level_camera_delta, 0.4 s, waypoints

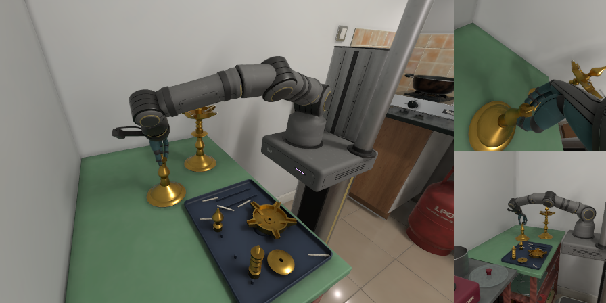R -189 325 540, -1 100 0, -6 0 100, 27, tips 13 19 104, 18 59 106, 3 59 105. Base. Camera 467, 2 48 88, 100 -4 0

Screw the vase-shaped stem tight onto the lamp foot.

R502499498501395499503t500499500i500500500m500502500 B500500500
